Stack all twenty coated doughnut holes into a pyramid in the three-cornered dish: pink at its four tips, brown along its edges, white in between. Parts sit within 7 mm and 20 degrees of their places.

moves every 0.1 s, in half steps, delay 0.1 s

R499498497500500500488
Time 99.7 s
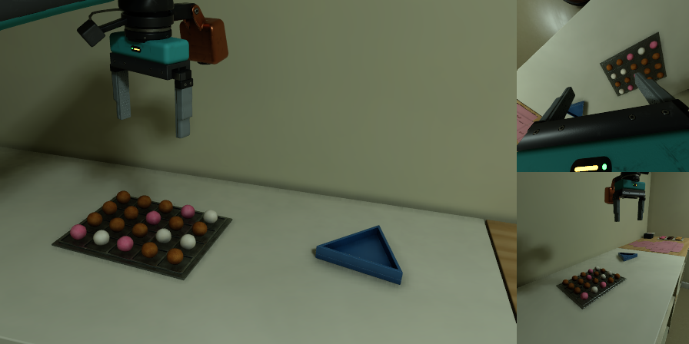C526 R464570428500600500417500556110

R501504506
R502512518500500500480
R503526541500498500500
R504540561500498500488
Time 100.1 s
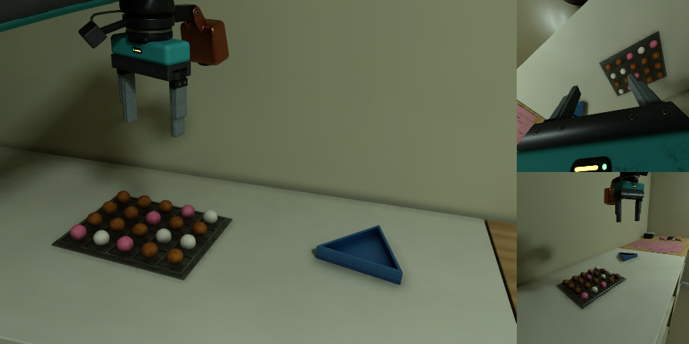C526 R465571431500600500417500556086

R507558582
R510572599500498500488
R511584609
R511592612500496500488
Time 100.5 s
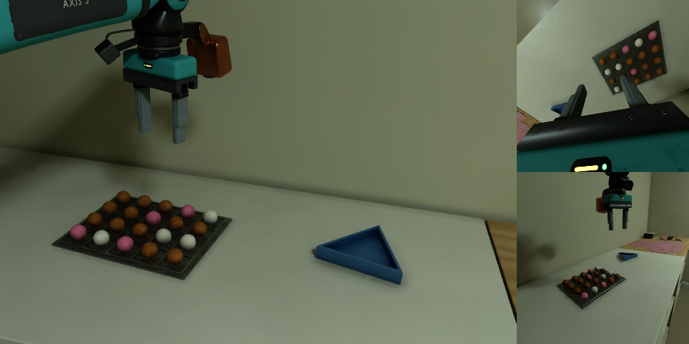C526 R466582445500600500416500555062

R511598609
R510600606503496499489
R510604603
R510608599
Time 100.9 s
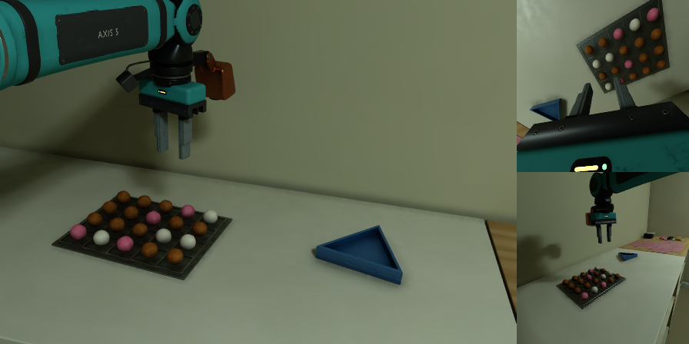C526 R467597462500600500415500553039

R509614593500498500500
R509618586500498500500
R508616578
R505610567502498501500
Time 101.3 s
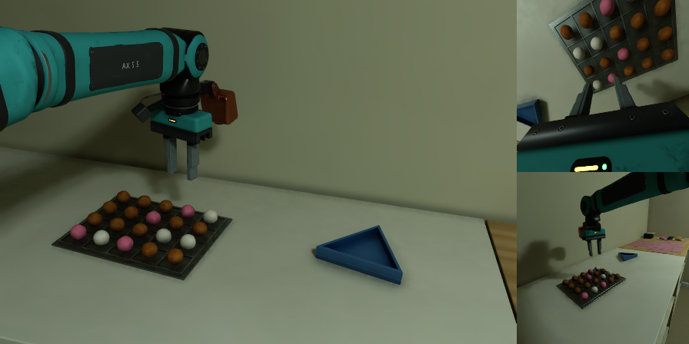C526 R469616477500600499415500553039

R504592551502498501500
R504572537
R504548522501498498500
hold
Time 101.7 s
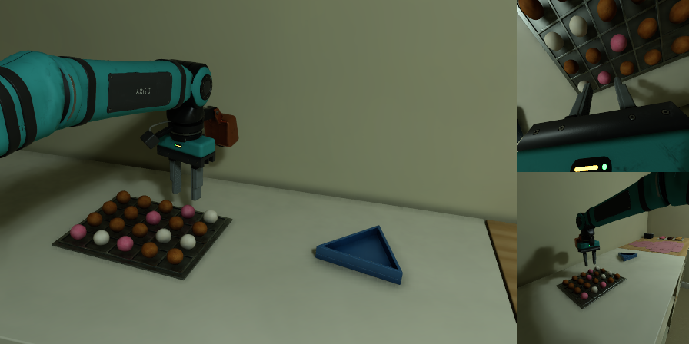C526 R469629484500600500414500552039

hold
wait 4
R501496496
hold
R501494496
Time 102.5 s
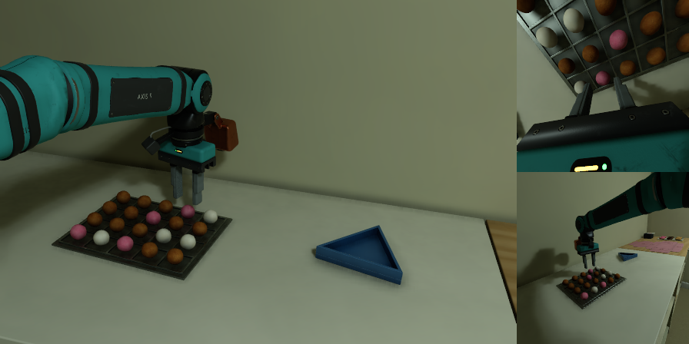C526 R469630484501600500414501551039

hold
hold
hold
R501500498
R501518498
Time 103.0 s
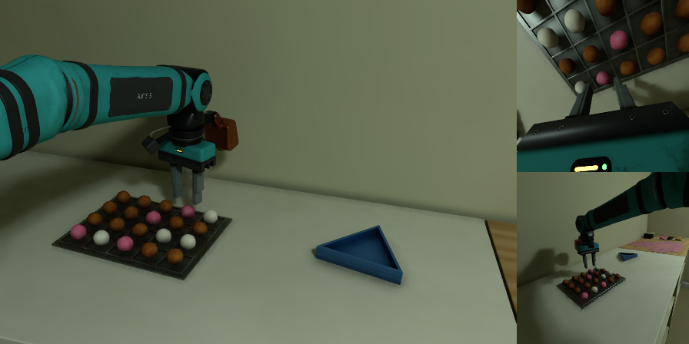C526 R470630484501600500414501551039

R501538498
R499548497
R498544499
R499528497
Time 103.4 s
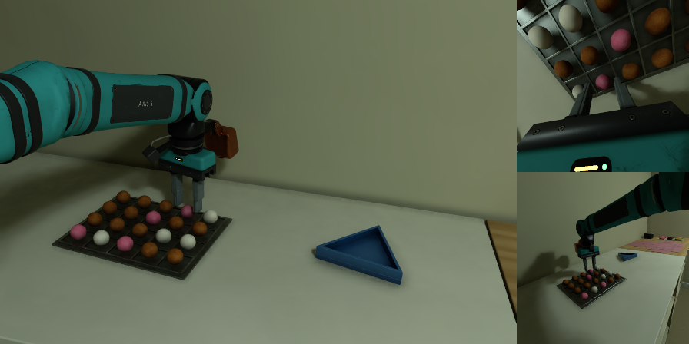C526 R470636484500600500414501551039

hold
hold
R501498498502500501497
hold
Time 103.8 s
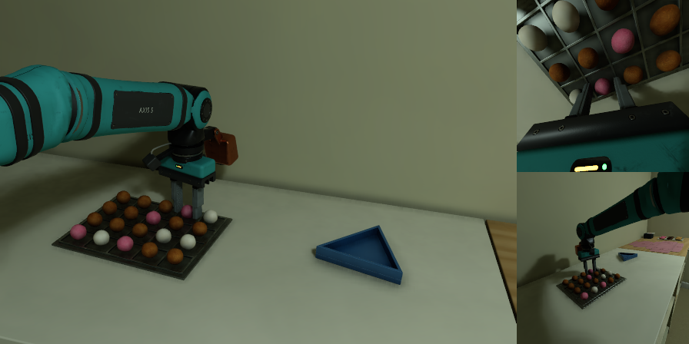C526 R470639484500600500414500551036

R499496497500500500497
R499496497500500500500
R499496497500500500497
hold
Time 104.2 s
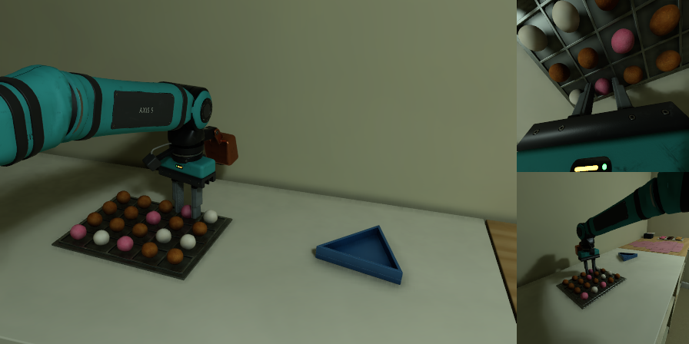C526 R469639484500600500414500551030

R501498498500500500497
hold
hold
hold
R499496497
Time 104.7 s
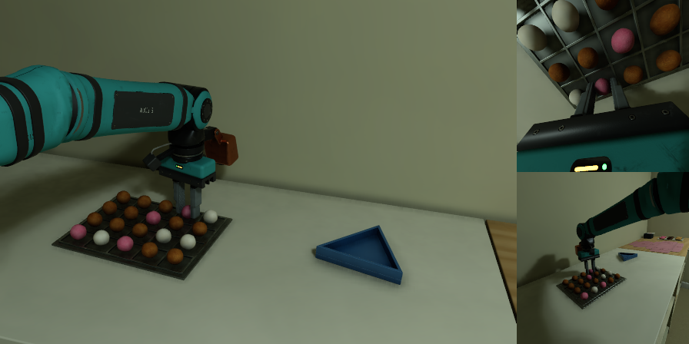C526 R469639484500600500414500551028

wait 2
R504476498
R509456497
R533440491
R561438486
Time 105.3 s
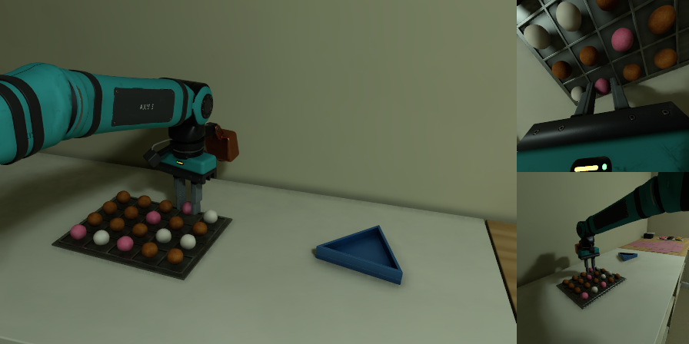C526 R471634484500600500414500551028

R592450478500498500500
R616462475
R631474471
R636484467500498500500
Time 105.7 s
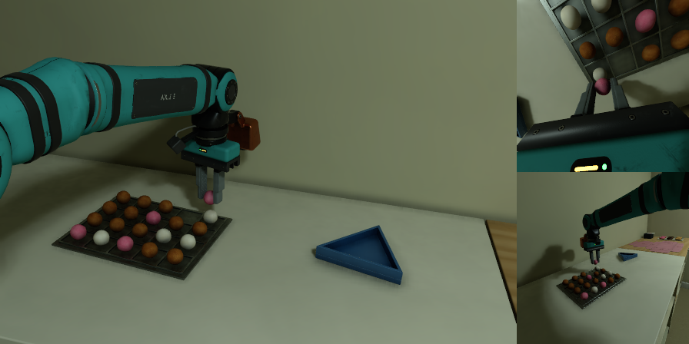C526 R486627481500600500414500551028

R638490468
R638494468500496500500
R640496469
R640498469
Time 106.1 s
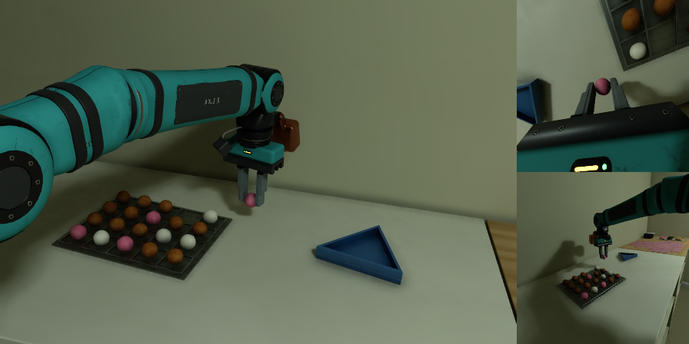C526 R508626477500600500413500549028

R640498469500498500500
R638498468
R638498468501498498500
R638498468501498498500
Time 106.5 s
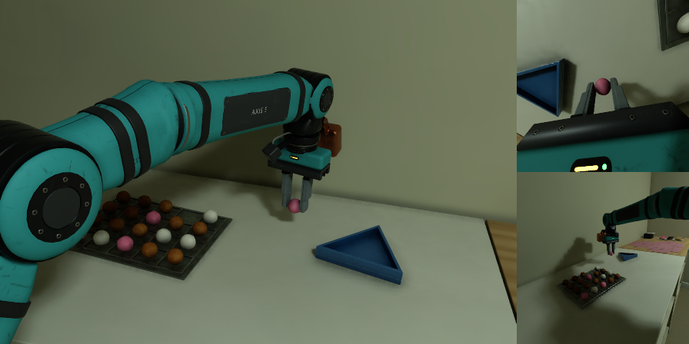C526 R530627473499600500413499549028

R638498468501496498500
R637498470
R628502471
R613506476498498499500
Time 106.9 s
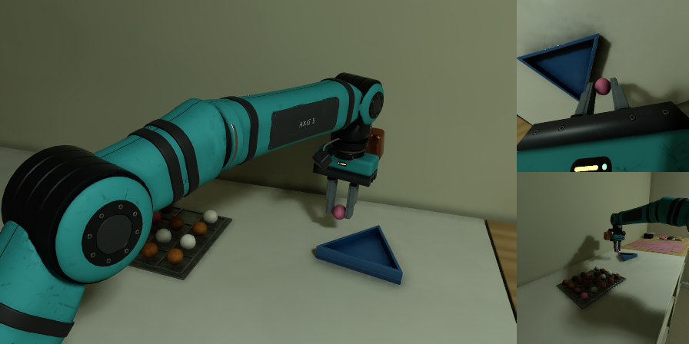C526 R551627468500600501412499547028

R590510479
R563514485
R536510490
hold
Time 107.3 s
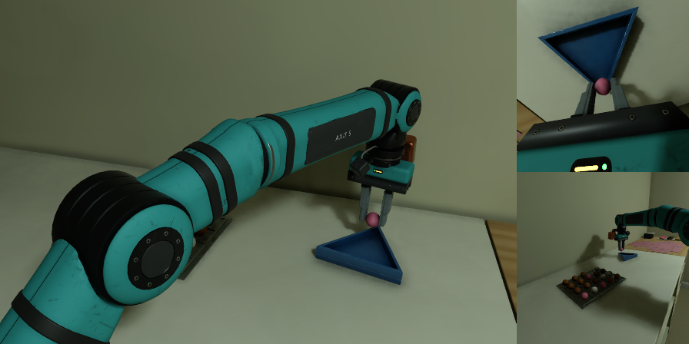C526 R564629466500600500412500547028

hold
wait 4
R494498501
hold
hold
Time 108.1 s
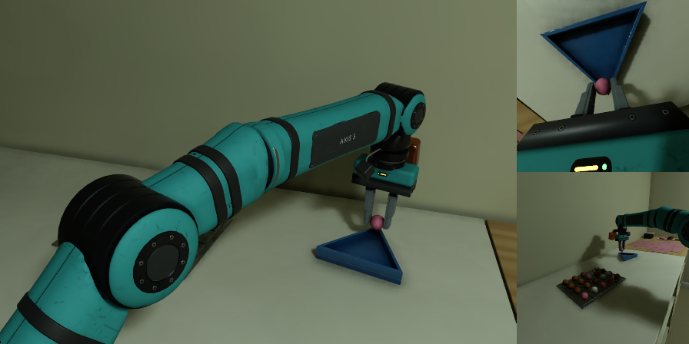C526 R564629466500600500411500547028

hold
hold
R497506501
R496518499
R496524499
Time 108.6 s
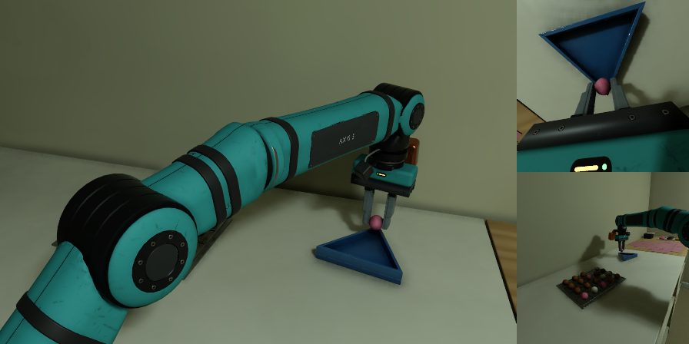C526 R564630466500600500411500547028

R496524499
R496518499
R497512501500498500511
R497506501
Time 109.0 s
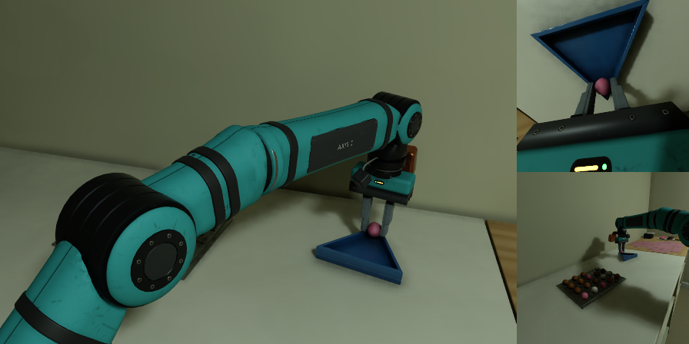C526 R564634466500600500411500546031

hold
hold
R498494499
R496476499
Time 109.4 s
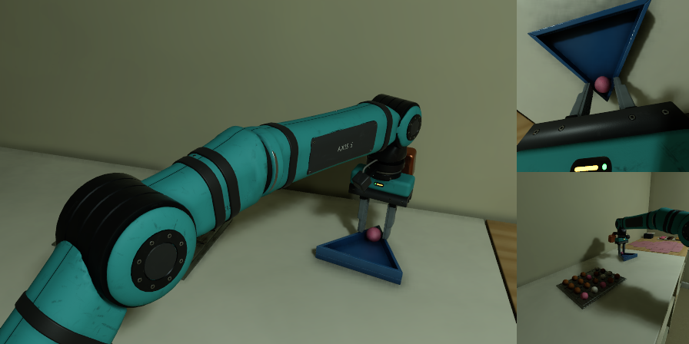C526 R564635466500600500411500546039

R488460499
R458454501
R427458501
R392472502
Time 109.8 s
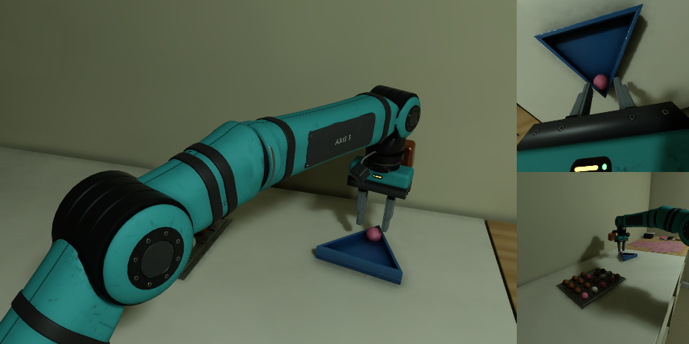C526 R559629466500600500411500546039

R372482503
R362492503
R357496504
R356496501
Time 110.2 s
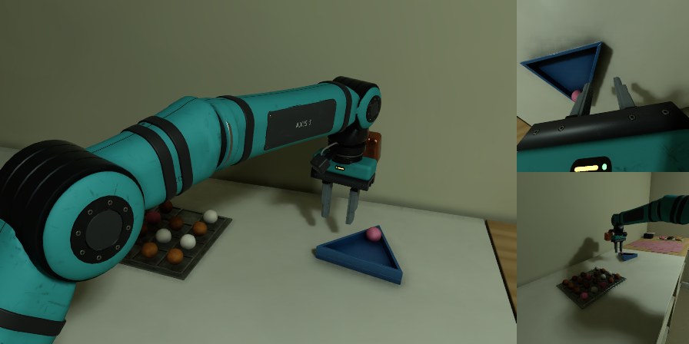C526 R540628467500600500411500546039

R355496503
R356496501
R356496501
R356498501
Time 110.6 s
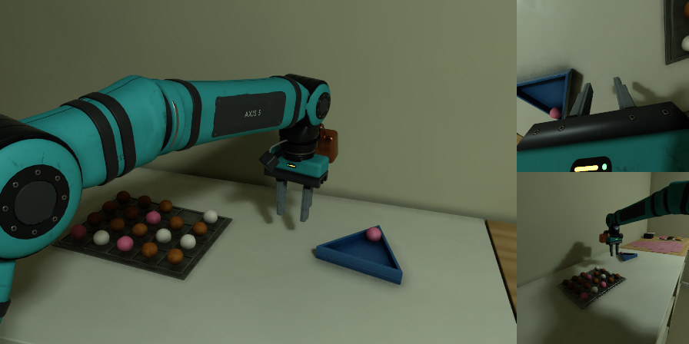C526 R517628467500600500411500546039

R356498501
R358498502
R358498502
R368502502
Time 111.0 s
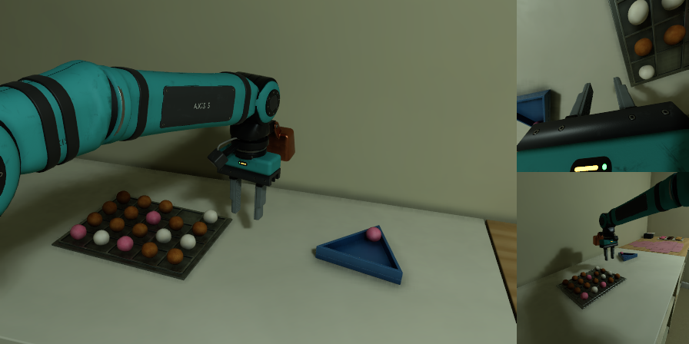C526 R498628467500600500411501546039

R382506502
R408512500
R434516501
R462514499
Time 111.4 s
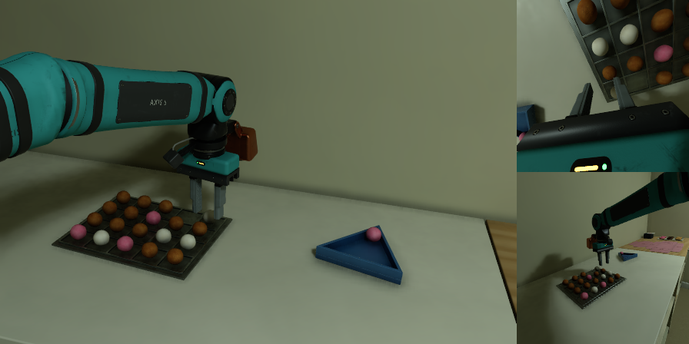C526 R479630468500600500411501546039

hold
hold
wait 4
R502498497
hold
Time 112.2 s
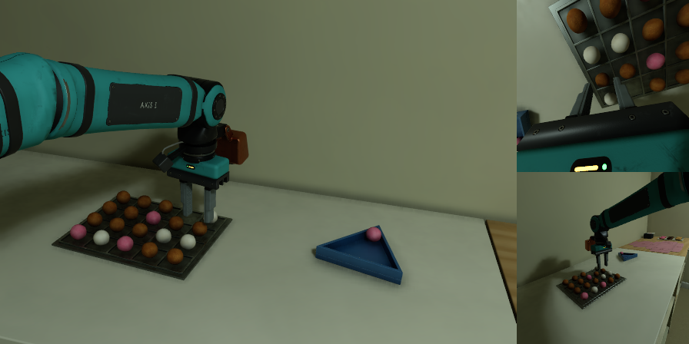C526 R477631468500600500411500546039

hold
hold
hold
R501516498
R501534498
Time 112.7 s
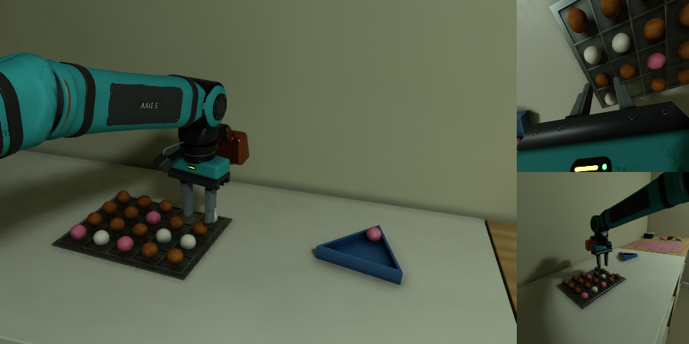C526 R477631467500600500411500546039

R499544497
R499540497
R499526497
hold
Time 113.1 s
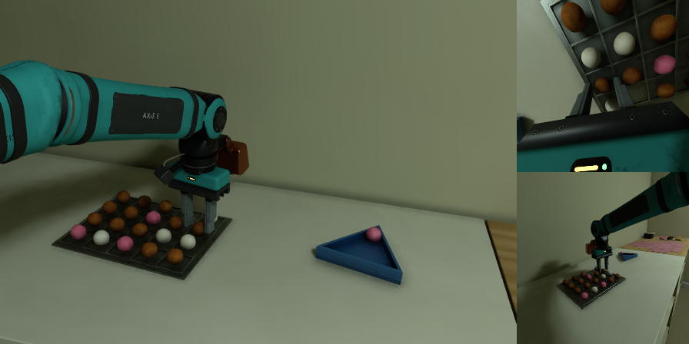C526 R477638467500600500411500546039

hold
R499498497500500500497
R499498497500500500496
hold
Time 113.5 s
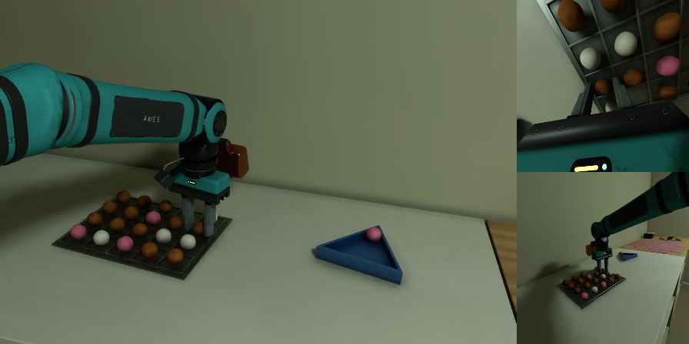C526 R477638467500600500411500546035

R499498497502500501497
hold
R499496497500500500497
hold
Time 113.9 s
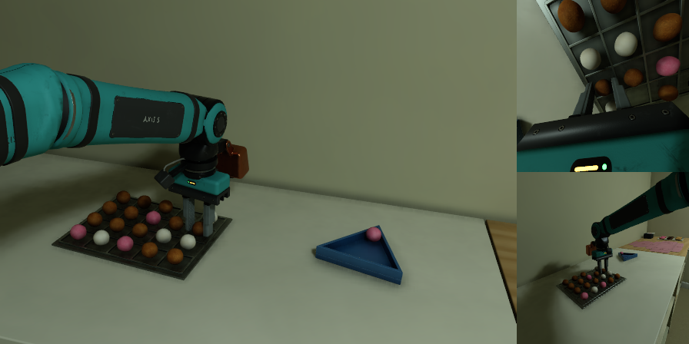C526 R477639467500600500411500546029

hold
hold
R501498498501500498497
R501498498503500499496
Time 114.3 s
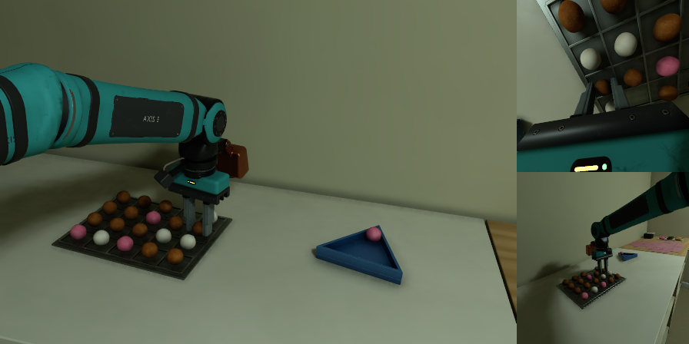C526 R477639467500600500411500546028

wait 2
R499496497500500500500
hold
R498494499
R503476499
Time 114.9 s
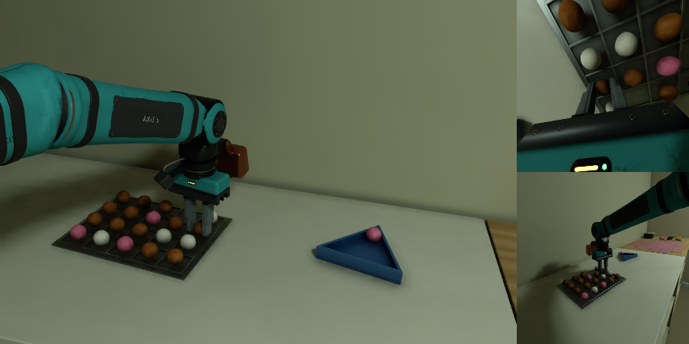C526 R477639467500600500411500546026

R511454498
R537438496
R566434492
R600444488
